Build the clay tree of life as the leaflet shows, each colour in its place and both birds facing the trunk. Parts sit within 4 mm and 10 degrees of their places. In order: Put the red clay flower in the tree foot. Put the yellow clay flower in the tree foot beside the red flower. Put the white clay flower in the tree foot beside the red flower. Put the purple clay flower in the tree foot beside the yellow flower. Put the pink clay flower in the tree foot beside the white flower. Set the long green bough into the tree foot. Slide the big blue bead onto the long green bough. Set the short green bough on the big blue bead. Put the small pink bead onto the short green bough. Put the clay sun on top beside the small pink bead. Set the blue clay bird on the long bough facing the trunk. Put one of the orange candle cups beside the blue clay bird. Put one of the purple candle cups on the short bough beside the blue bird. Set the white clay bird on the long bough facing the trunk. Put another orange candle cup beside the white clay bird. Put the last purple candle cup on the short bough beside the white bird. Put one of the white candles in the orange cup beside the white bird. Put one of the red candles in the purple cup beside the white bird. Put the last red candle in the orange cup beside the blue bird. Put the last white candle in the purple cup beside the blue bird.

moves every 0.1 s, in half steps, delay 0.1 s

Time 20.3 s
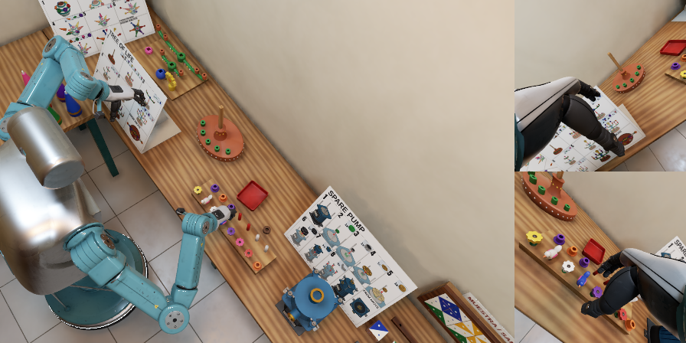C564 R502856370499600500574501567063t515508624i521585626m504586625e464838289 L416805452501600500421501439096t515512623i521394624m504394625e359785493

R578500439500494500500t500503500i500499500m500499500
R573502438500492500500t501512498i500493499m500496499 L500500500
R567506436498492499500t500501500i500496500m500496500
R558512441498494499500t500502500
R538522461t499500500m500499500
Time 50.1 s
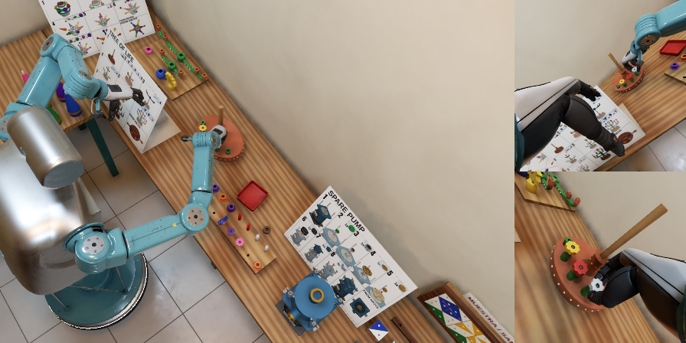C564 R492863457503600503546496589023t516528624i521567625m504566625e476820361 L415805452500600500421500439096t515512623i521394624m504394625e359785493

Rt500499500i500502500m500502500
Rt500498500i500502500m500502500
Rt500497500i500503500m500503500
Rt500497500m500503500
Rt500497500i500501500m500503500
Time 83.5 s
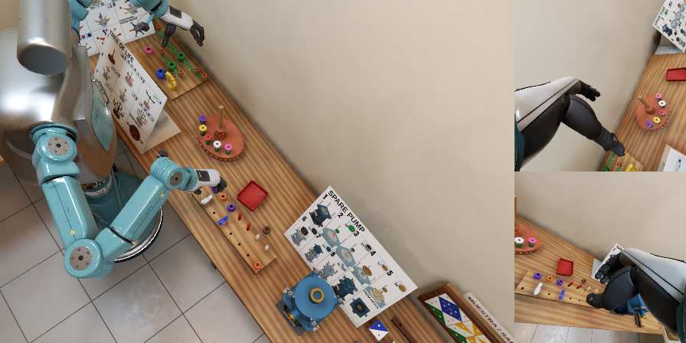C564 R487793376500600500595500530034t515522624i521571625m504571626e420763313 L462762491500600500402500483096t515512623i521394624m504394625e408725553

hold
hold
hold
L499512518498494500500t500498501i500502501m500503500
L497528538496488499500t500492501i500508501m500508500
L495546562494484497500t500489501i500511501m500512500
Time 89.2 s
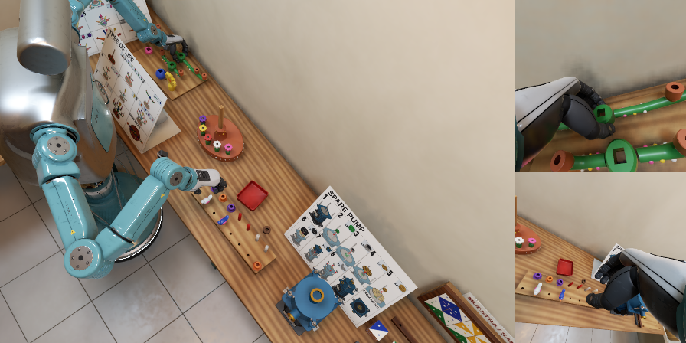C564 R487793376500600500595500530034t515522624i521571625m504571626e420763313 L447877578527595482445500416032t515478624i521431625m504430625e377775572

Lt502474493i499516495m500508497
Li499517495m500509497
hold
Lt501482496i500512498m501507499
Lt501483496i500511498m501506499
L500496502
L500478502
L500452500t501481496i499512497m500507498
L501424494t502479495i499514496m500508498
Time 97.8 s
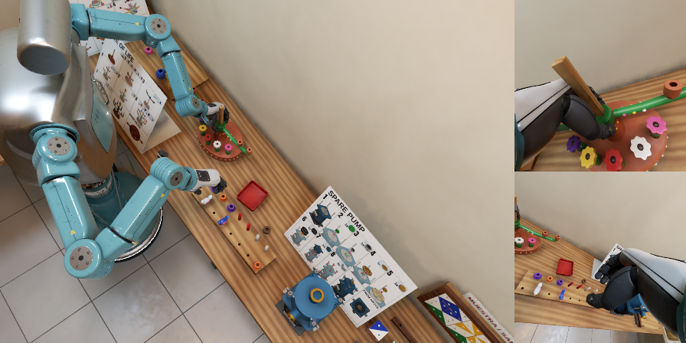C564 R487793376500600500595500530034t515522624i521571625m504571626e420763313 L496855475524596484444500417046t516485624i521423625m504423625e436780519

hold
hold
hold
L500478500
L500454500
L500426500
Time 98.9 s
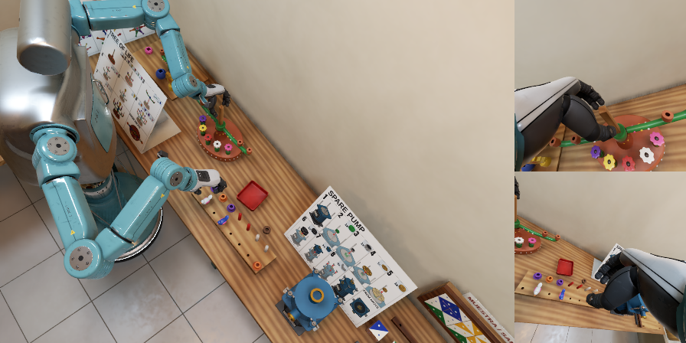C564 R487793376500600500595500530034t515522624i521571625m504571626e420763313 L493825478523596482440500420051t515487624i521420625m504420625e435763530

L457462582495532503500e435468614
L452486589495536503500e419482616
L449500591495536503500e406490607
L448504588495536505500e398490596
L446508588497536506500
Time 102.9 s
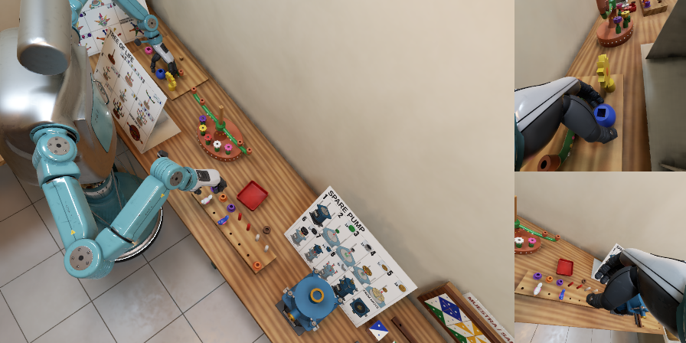C564 R487793376500600500595500530034t515522624i521571625m504571626e420763313 L427876551474593472406483529056t515489624i521418625m504418625e374772573

Lt500496500i500503500m500503500
Lt500494500i500505500m500505500
Lt500494500i500505500m500505500
Lt500495500i500505500m500505500
Lt500496500i500505500m500505500
Lt500501500i500505500m500505500
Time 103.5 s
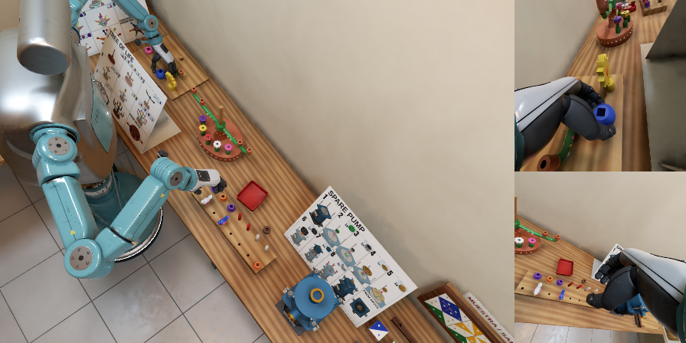C564 R487793376500600500595500530034t515522624i521571625m504571626e420763313 L427876551474593472406483529043t515483624i521425625m504425625e374772573

Lt500499500i500501500m500501500
Lt500493499i500503499
Lt501486498i500505499m500501499
Lt501486498i500507499m500503499
Lt501487498i500509499m500506499
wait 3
L500480500
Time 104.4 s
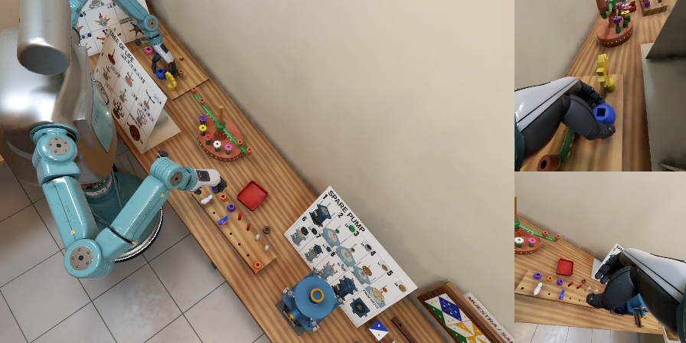C564 R487793376500600500595500530034t515522624i521571625m504571626e420763313 L427876551474593472406483529040t516481624i522426625m504426625e374772573

L500454498
L507426495
L512408488
L527404476
L539412462
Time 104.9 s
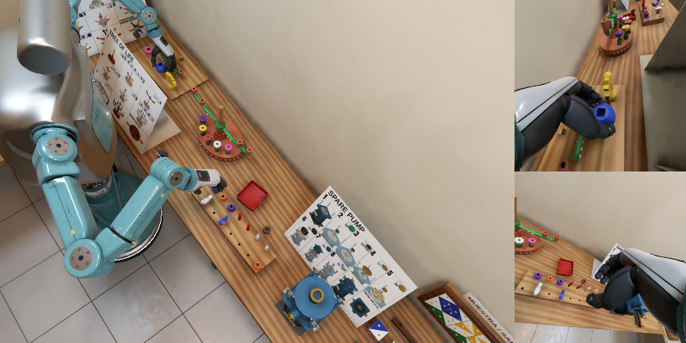C564 R487793376500600500595500530034t515522624i521571625m504571626e420763313 L429859550475593472406483529040t516481624i522426625m504426626e365763575

L553424451
L561432444
L563436440
L563438440
L563440440
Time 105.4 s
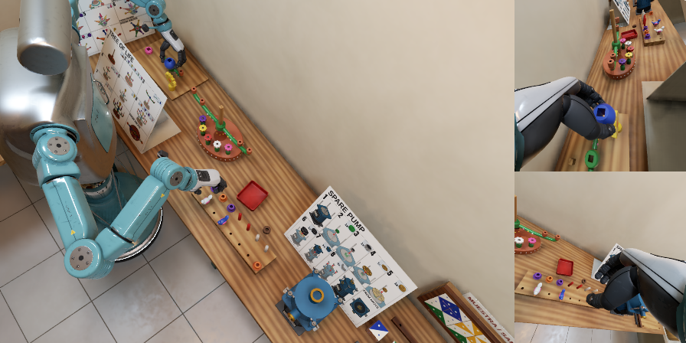C564 R487793376500600500595500530034t515522624i521571625m504571626e420763313 L446838534474593472406483529040t516481624i522426625m504426626e373761575

L564440438
L564442434
L565446432e572478482
L565450430e575476477
L564454428e576478471
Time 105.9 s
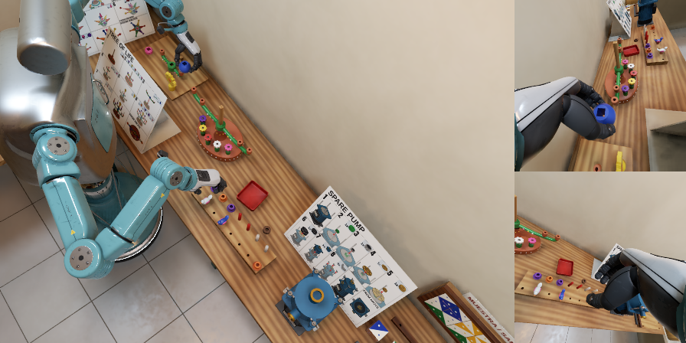C564 R487793376500600500595500530034t515522624i521571625m504571626e420763313 L464823517474593472406482529040t516481624i522426625m504426626e392757571

L562460424e580480463
L563464422e579480457
L563468420
L561472417
L560476415
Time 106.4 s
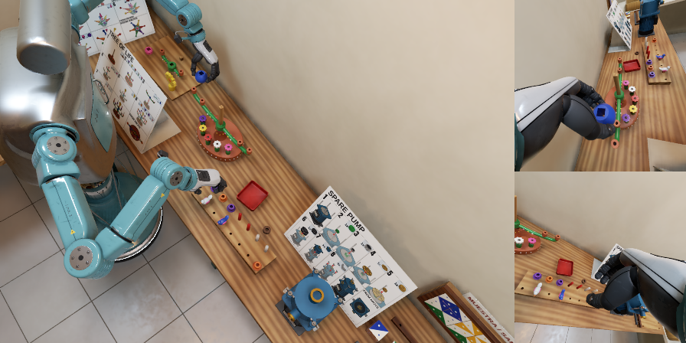C564 R487793376500600500595500530034t515522624i521571625m504571626e420762313 L481814495474592472406482529040t516481624i522426625m504426626e413752559

L559476417
L559478419e563490432
L554486424e557488429
L538506448
L519522473
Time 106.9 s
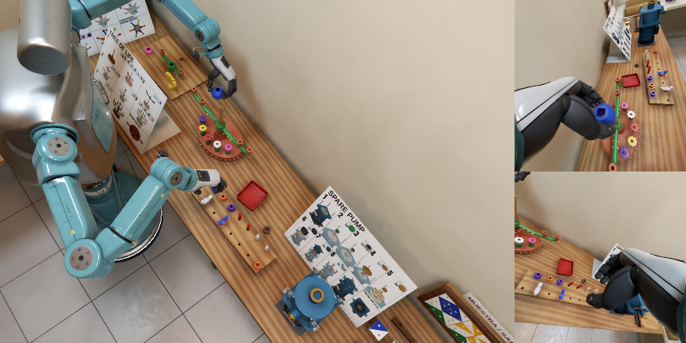C564 R487793376500600500595500530034t515522624i521571625m504571626e420763313 L495810476474592472406482529040t516481624i522426625m504426626e428750542

L505522493
hold
hold
hold
hold
hold
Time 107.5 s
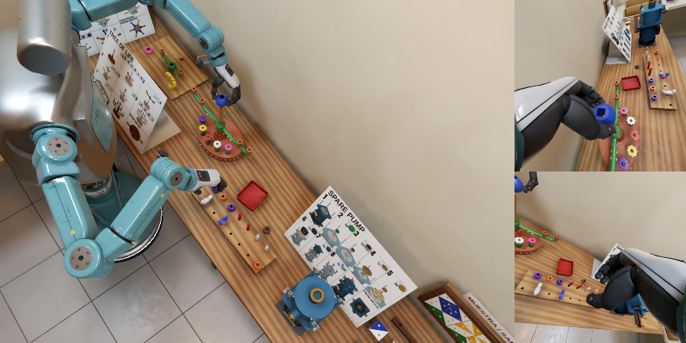C564 R487793376500600500595500530034t515522624i521571625m504571626e420763313 L496813475474593472406483529040t516481624i522426625m504426626e429752540

hold
L498506500
L498514500502500502500
L500518500
L500518498502502500500
L498514500
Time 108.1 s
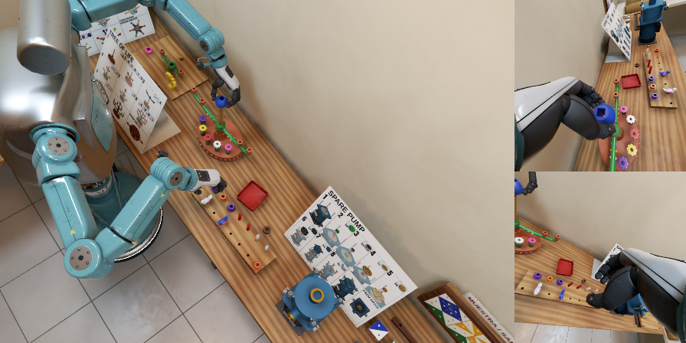C564 R487793376500600500595500530034t515522624i521571625m504571626e420763313 L496816475473593473406482529040t516481624i522426625m504426626e430753540

L498510500
L500508500
L500508500
hold
L500502500
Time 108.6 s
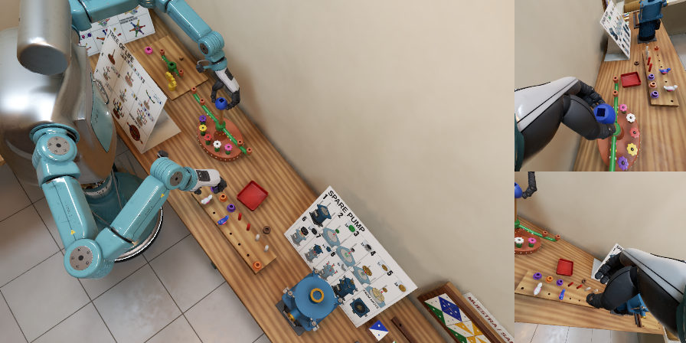C564 R487793376500600500595500530034t515522624i521571625m504571626e420763313 L495819475473593473406482529040t516481624i522426625m504426626e430755540

hold
hold
L500518500
L500540500
L500556500
L500564500
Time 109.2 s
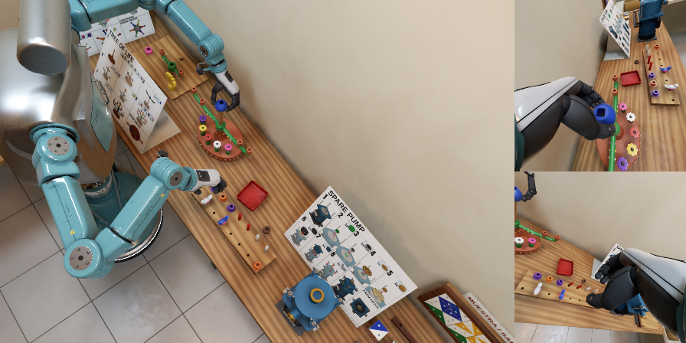C564 R487793376500600500595500530034t515522624i521571625m504571626e420763313 L495824475473593473406481530040t516481624i522426625m504426626e431759539

L500570500e506532487
L500568500
L500560500
L500550500
L500534500
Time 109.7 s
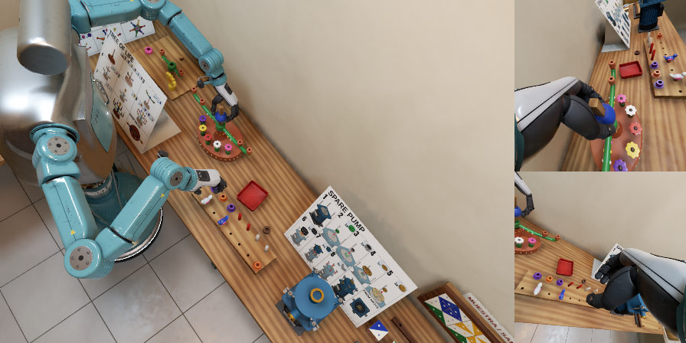C564 R487793376500600500595500530034t515522624i521571625m504571626e420763313 L495842474473593473406481530040t516481624i522426625m504426626e432768536

L500522500t501490499i499506499m501504499
L500512500t500497500i500502500m500501500
Lt500501500i500499500m500499500
Lt500501500i500499500
Lt500501500i500498500m500498500
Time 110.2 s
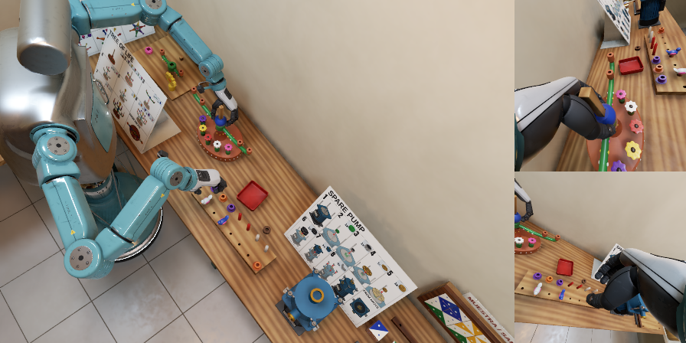C564 R487793376500600500595500530034t515522624i521571625m504571626e420763313 L495846474473593473406482529043t515483625i522425626m504425626e432770535

Lt500502500i500498500m500497500
Lt500505500i500494500m500494500
Lt500505500
hold
Lt500501500
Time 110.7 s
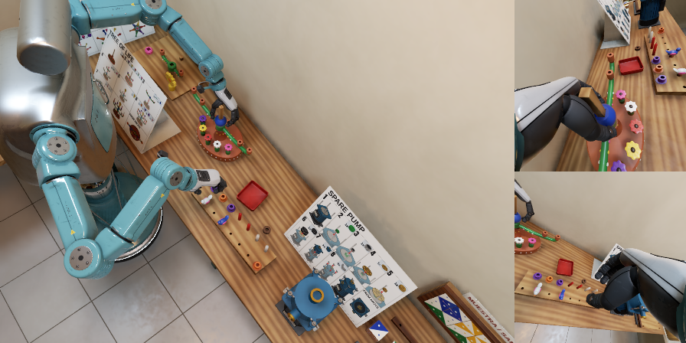C564 R487793376500600500595500530034t515522624i521571625m504571626e420763313 L495846474473593473406482529055t515488625i522418626m504418626e432770535

hold
hold
L500478500
L499452504500498500500t500499500i500501500m500501500
L493430519502494500500t500495499i499503499m500502499e491446529
L481424539506488499500t500499500i499500500m500501500
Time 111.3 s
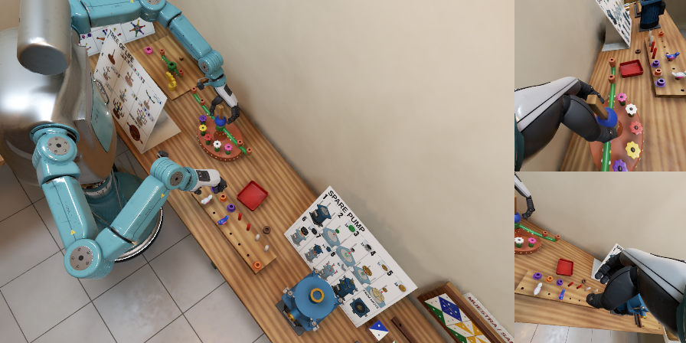C564 R487793376500600500595500530034t515522624i521571625m504571626e420763313 L495837476474593474406482527053t515487624i521420625m504419626e431764538

L468446565513480498500i499500500m500501500
L458474588516472499500i500499500
L452488599516468499500
L452490599517468497500e446470555
L452494597519468497500e442476553
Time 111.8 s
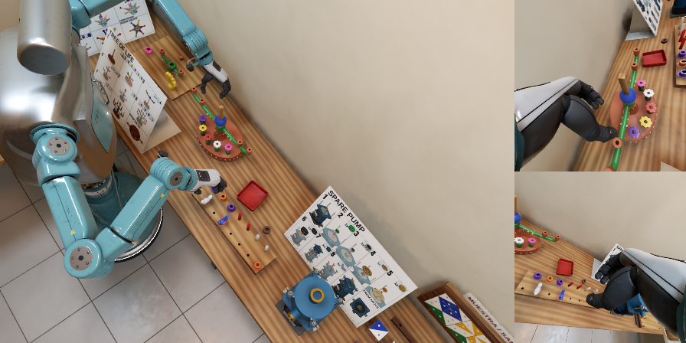C564 R487793376500600500595500530034t515522624i521571625m504571626e420763313 L483828501484597482402483497052t515487624i521419625m504420626e418751554

L450498597518468499500e445488545
L447506594518468501500e444496543
L447508594518468501500e447498535
L443514592520468503500
L440520589520470503500
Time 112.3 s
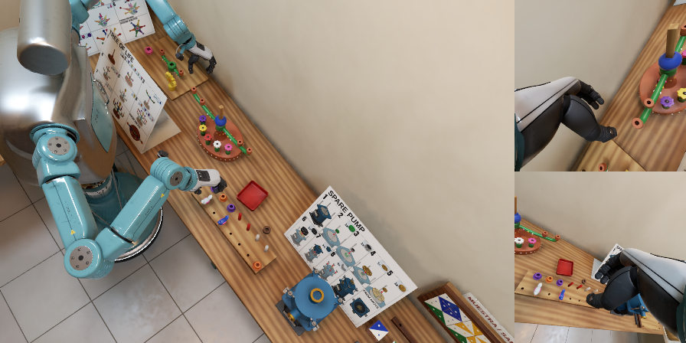C564 R487793376500600500595500530034t515522624i521571625m504571626e420763313 L470830525487599493406485468052t515487624i521419625m504420626e402750565

L438526585517470505500e444526531
L436532584517468507500
L437536580517470507500
L436540576517470507500e454530516
L436542576517470507500
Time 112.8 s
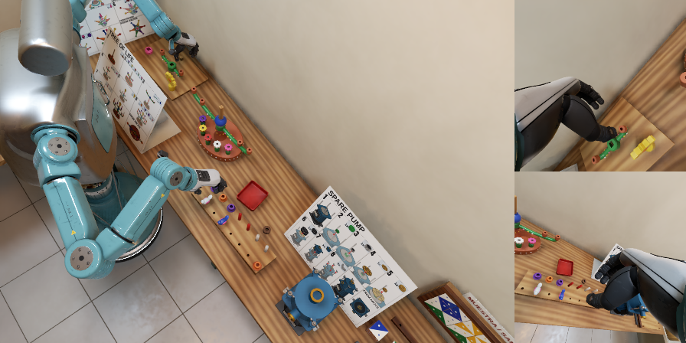C564 R487793376500600500595500530034t515522624i521571625m504571626e420763313 L452839547482598504420488441052t515487624i521419625m504420626e388757572

L436548576517470507500
L446560566515474505500
L456572553511480504500
L469582535508486503500
L482584519506492501500
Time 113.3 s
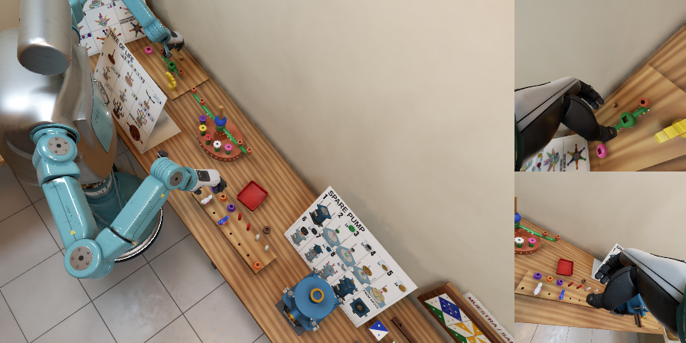C564 R487793376500600500595500530034t515522624i521571625m504571626e420763313 L438858563476596511436493424052t515487624i521419625m504420626e384764572

L495570507
L500552500
L500528498
hold
hold
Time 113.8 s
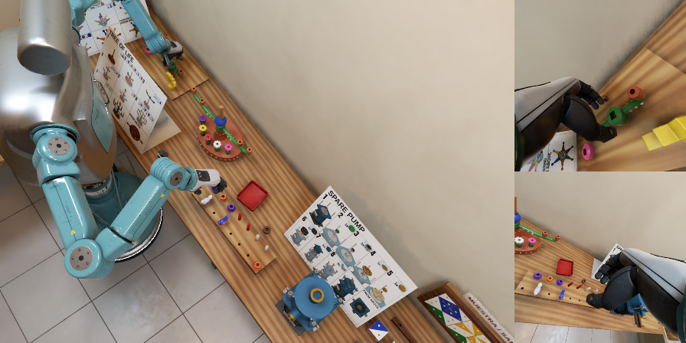C564 R487793376500600500595500530034t515522624i521571625m504571626e420763313 L438867564476596512436493424052t515487624i521419625m504420626e389769570

hold
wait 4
L500510500
L500522500500500502500e501518496
L500534500e501526494
L500538500
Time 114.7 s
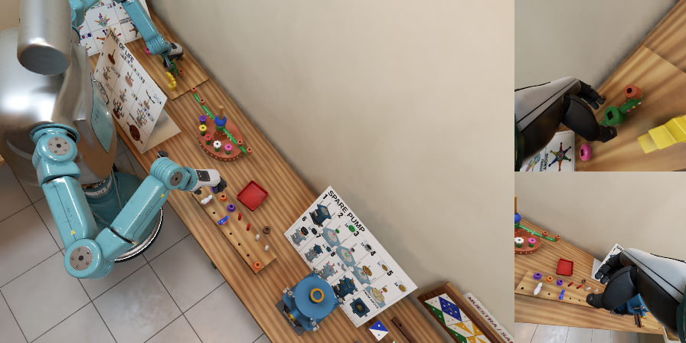C564 R487793376500600500595500530034t515522624i521571625m504571626e420763313 L438873564475596511436492424052t515487624i521419625m504420626e390773569

L500534500500502500500
L500524498
L500514500
L500504500
hold
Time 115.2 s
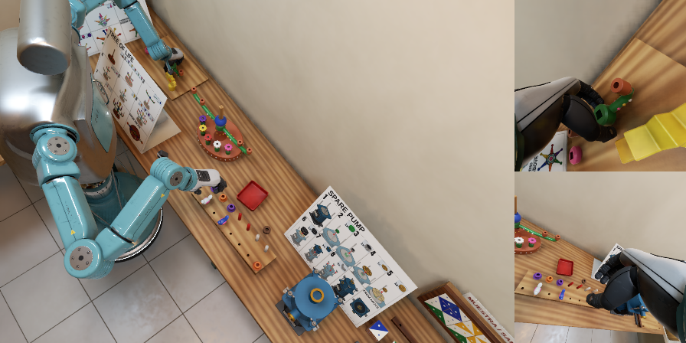C564 R487793376500600500595500530034t515522624i521571625m504571626e420763313 L438877564475596512435492424052t515487624i521419625m504420626e392776568

Lt500497500i500503500m500503500
Lt500495500i500505500m500505500
Lt500495500m500505500
Lt500495500i500505500m500505500
Lt500496500i500505500m500505500
Lt500496500m500506500
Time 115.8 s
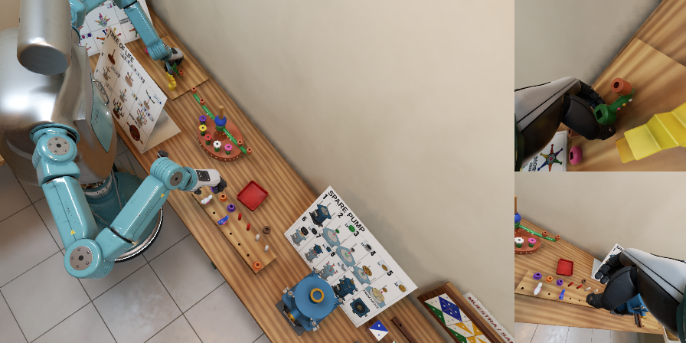C564 R487793376500600500595500530034t515522624i521571625m504571626e420763313 L438877564475596512435493424039t515481625i521426625m504427626e392776568

Lt500496500i500504500m500505500
Lt500500499i500499500m500506500
Lt500499500i500501500m500501500
Lt500491499i500505499m500502499
Lt501485497i500509498m500504498
Lt501488498i500507499
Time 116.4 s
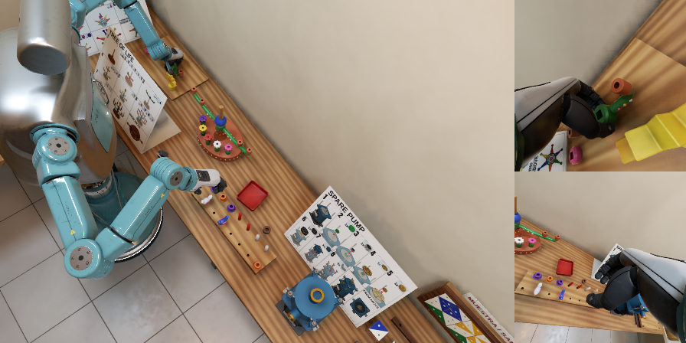C564 R487793376500600500595500530034t515522624i521571625m504571626e420763313 L438877564475596512435493424033t515478624i521428625m504431625e392776568

Lt501487497i500508498
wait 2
L500478500t501487497m501505498
L502450498t501486497
L505422495i499509498
L508404487t501485496i499510498
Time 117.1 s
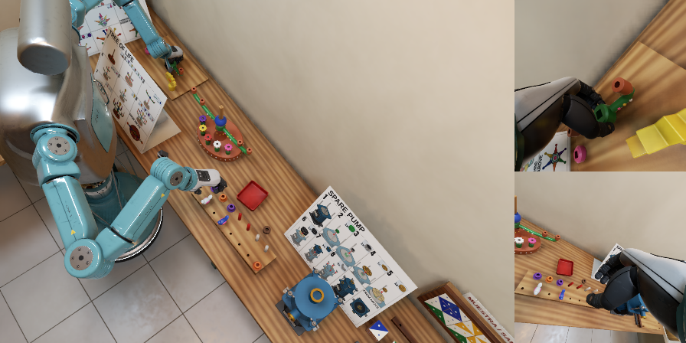C564 R487793376500600500595500530034t515522624i521571625m504571626e420763313 L438868563475596512435493424033t516478624i521428625m504431625e388771570

L519398475t501483496i499511498m500506498e486458512
L529402462e508462503
L542414448
L550424438
L553432430
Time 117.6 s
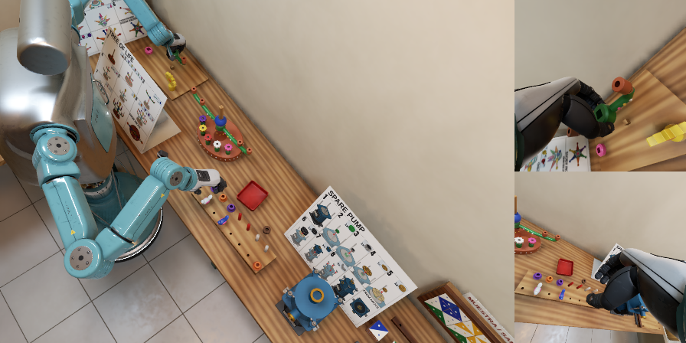C564 R487793376500600500595500530034t515522624i521571625m504571626e420763313 L446845554476596512435493424033t516478624i521428625m504431625e391763570

L556436427
L558440425
L558442423e574476458
L557446421
L557448419
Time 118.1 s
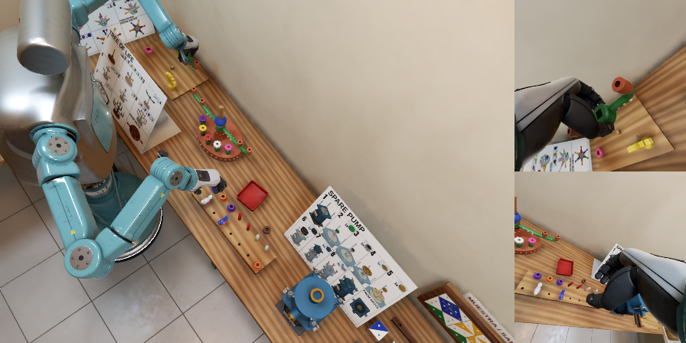C564 R487793376500600500595500530034t515522624i521571625m504571626e420763313 L462827532475596512435493424033t516478624i521428625m504431625e411758560

L555454416
L554458414
L554462412e564482426
L553466408e559484421
L551472405e554478412
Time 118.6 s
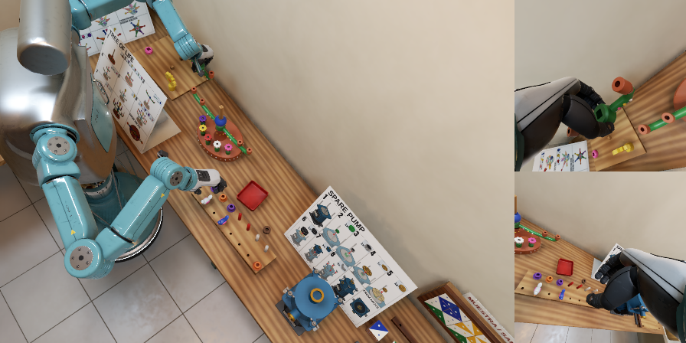C564 R487793376500600500595500530034t515522624i521571625m504571626e420763313 L477816509475596512436492424033t516478624i521428625m504431625e429755541

L549476405e550472403
L550478403e542480400
L550482403e534494398
L549484405e527500395
L544490412
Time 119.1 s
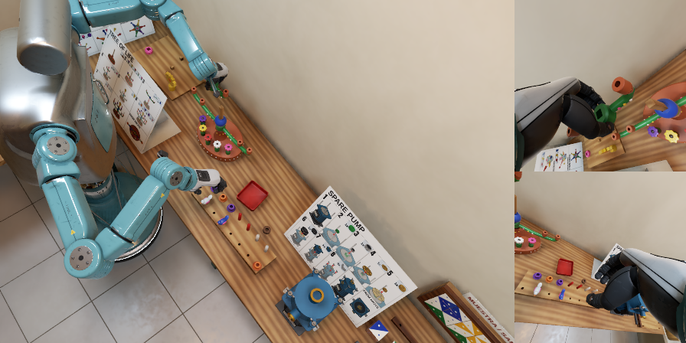C564 R487793376500600500595500530034t515522624i521571625m504571626e420763313 L490811486475596512436492424033t516478624i521428625m504431625e440751514

L531508438
L516524468
L506522491
hold
hold
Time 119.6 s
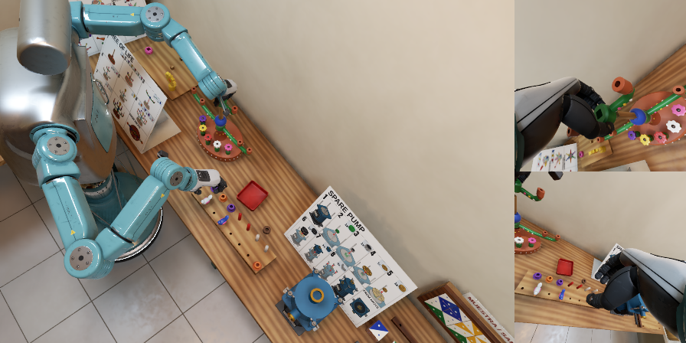C564 R487793376500600500595500530034t515522624i521571625m504571626e420763313 L495814474475596512435492424033t516478624i521428625m504431625e442754503

hold
hold
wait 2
L500508500499500496500
L500516502499500494500
L500520502499502496500
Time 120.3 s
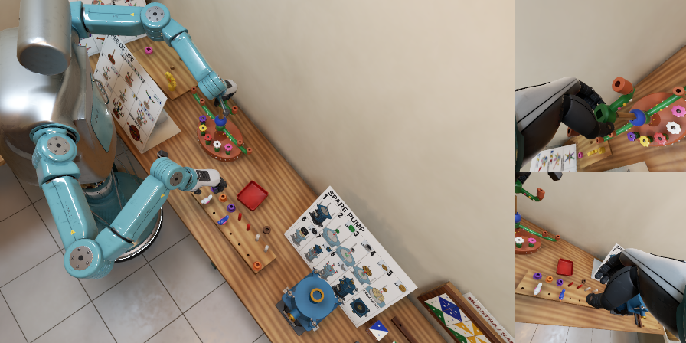C564 R487793376500600500595500530034t515522624i521571625m504571626e420763313 L495816474477597511435494424033t516478624i521428625m504431625e442755504

L500520502498502498500
L500512500
L500504500
hold
hold
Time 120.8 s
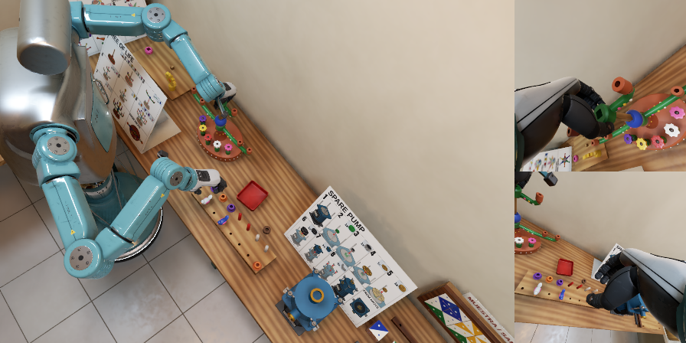C564 R487793376500600500595500530034t515522624i521571625m504571626e420763313 L495819475479597511434494425033t516478624i521428625m504431625e442757505

L500504500t500483496
L500508500
L498508500
L498508500
hold
hold
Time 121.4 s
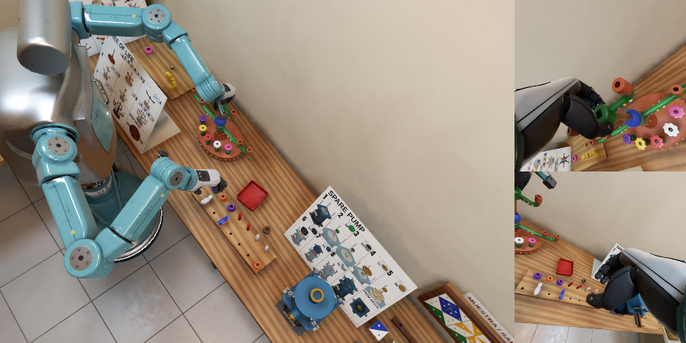C564 R487793376500600500595500530034t515522624i521571625m504571626e420763313 L495821475478597511435494425033t515477624i521428625m504431625e442758505

hold
L500516500502498498500
L502534500
L500550500
L500556500e497544495
